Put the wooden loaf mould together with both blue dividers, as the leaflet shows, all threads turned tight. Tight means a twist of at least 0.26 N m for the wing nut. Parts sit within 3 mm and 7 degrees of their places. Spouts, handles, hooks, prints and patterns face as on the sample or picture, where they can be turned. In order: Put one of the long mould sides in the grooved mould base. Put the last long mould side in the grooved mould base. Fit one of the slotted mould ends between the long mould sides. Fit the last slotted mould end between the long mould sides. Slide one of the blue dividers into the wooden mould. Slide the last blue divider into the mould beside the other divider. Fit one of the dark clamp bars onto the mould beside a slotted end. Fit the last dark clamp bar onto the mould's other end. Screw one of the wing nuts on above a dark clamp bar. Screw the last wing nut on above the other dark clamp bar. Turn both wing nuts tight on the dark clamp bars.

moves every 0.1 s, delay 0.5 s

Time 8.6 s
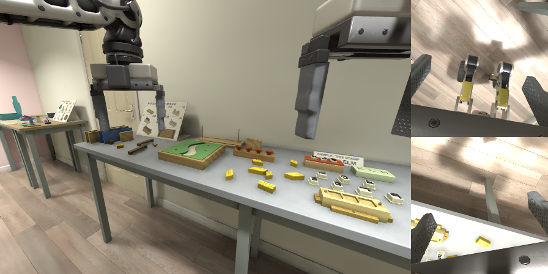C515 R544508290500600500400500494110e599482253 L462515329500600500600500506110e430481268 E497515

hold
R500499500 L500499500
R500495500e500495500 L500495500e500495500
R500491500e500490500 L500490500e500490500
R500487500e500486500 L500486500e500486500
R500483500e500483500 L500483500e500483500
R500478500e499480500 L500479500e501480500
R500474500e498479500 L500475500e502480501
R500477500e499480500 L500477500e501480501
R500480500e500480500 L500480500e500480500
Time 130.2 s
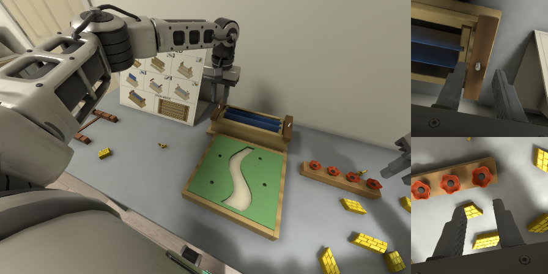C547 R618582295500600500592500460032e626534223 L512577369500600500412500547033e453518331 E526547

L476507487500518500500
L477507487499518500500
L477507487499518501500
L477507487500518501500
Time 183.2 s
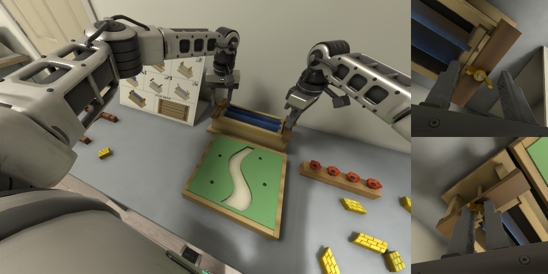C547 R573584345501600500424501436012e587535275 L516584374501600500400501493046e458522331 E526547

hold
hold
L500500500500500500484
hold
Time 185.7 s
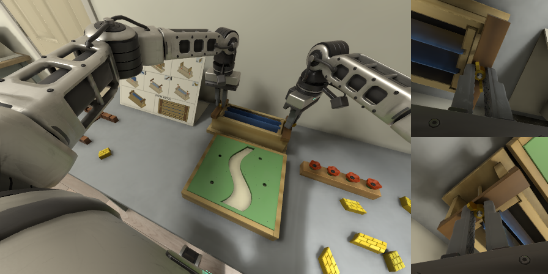C547 R573585345501600499420500440013e587535275 L516584374501600500415501552012e458523331 E526547

L500501500500545500500
L500501500500536500500
L500501500500525500500
L499501500500520500500
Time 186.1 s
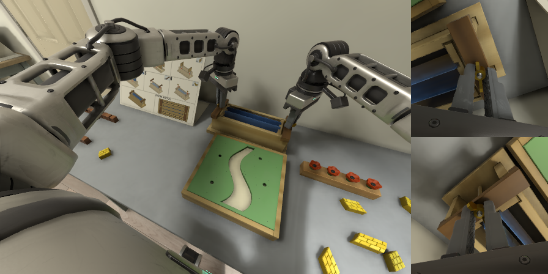C547 R573584345501600499420500440013e587535275 L516584374501600500478500597012e457524331 E526547

L499501500501519500500
L500501501501519501500
L500501500500519501500
L500501500500519500500
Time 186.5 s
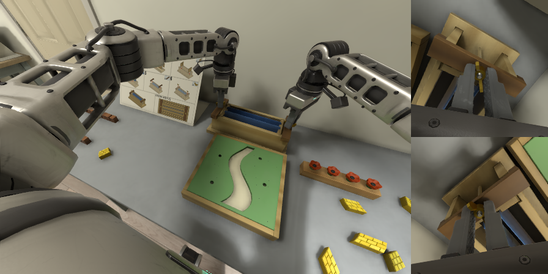C547 R573584345501600499420500440013e587535275 L516584374501600500527500596012e457524331 E526547

L500501500500519500500
L500501500500519500500
L500501500500517500500
L500501500500511500500
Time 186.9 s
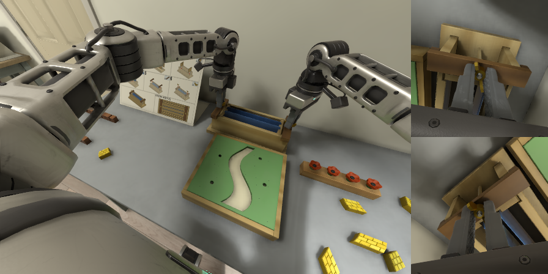C547 R573585345501600499420500440013e587535275 L516584374501600500553499585013e458525331 E526547

hold
hold
L500502500500507500500
L500502500500512500500
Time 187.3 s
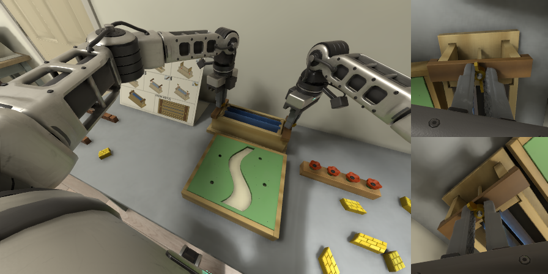C547 R573584345501600499420500440013e587535275 L516584374501600500575499566013e458525331 E526547

L500502500500510500500
hold
hold
R500501500 L500501500500501500500
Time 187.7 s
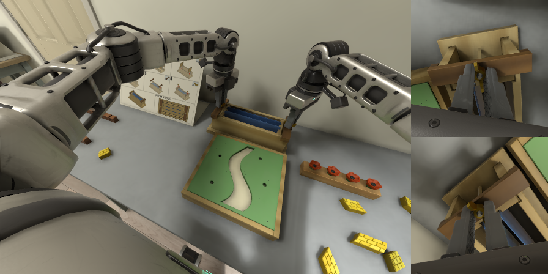C547 R573585345501600499420500440013e587535275 L516584374501600500578499563013e458525331 E526547

R500500500501500500533 L500500501500500500533
hold
R500500500500500500500
hold
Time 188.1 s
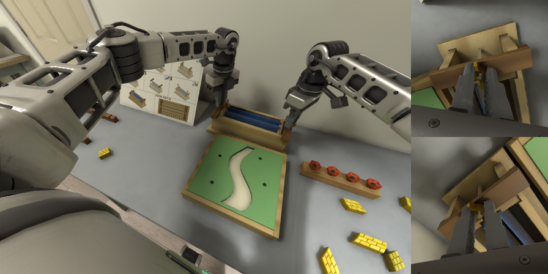C547 R573585345501600499420500440013e587535275 L516584374501600500583499555013e458525331 E526547

R500499500 L500499500
R500493500 L500494500
R500486500 L500487500e499490499
R501476497501499501500 L497476498501499500500
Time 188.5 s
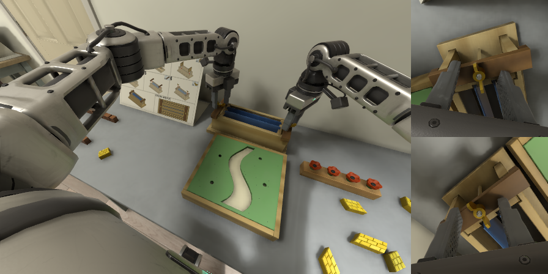C547 R573585344501600500420501440046e588535274 L516584374501600500583499555046e458525331 E526547

R502468493502497501500 L493468496501497500500
R506466483503492501500e523494486 L484465492501491497500
R510468474504487502500 L475467488502487495500
R512471469505485502500 L470470486502486495500
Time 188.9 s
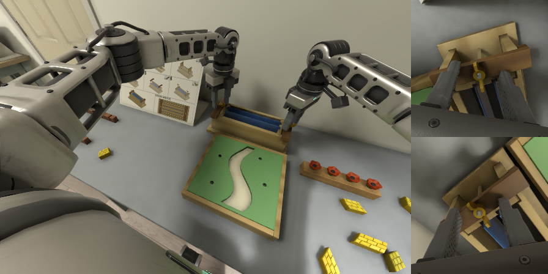C547 R573582344501600500420501440046e588534274 L516582374501600500583499555046e457523331 E526547

R511474470504486501500e530491475 L472474485501486496500
R509482476501489500500e521486482 L478482488500489499500
R506490483497492499500e510484489 L484490492498492502500e491495498
R503498491494496498500e501487499 L492498496496496505500e503497500
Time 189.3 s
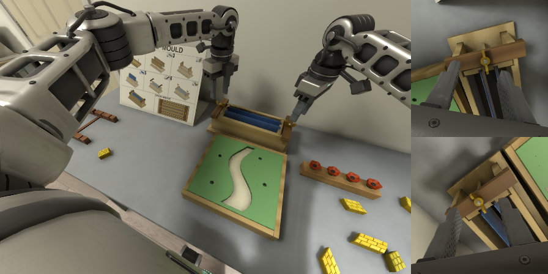C547 R575567337499600505427502431046e598530268 L509567370505600503576495565046e446516330 E526547

R501502497493499497500e494493505 L497503498496499506500
R500502499 L499503500497500504500
L499501500
hold
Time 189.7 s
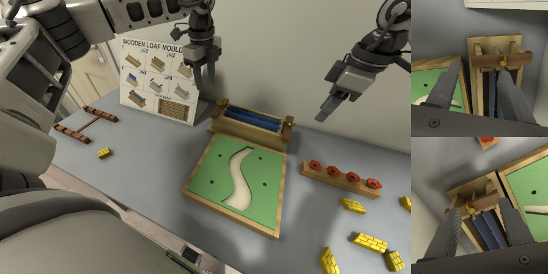C547 R579559328497600508439504421046e608526260 L500559366507600505565492576046e434513327 E526547

hold
hold
hold
hold
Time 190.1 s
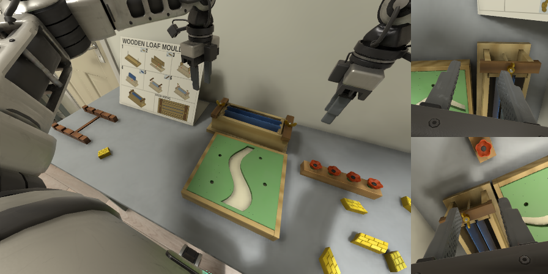C547 R580559326500600500441500419046e606523261 L498559365500600500563500578046e436512327 E526547

hold
hold
hold
hold
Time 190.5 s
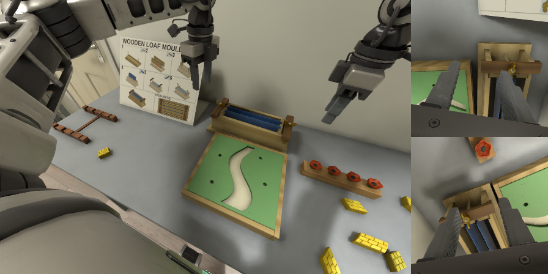C547 R580559326500600500441501419046e606523261 L498559364500600500563500578046e436512328 E526547

hold
hold
hold
hold
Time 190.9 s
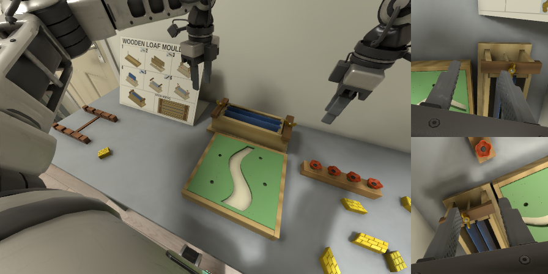C547 R580559326500600500441501419046e606523261 L498559364500600500563500578046e436512328 E526547

done
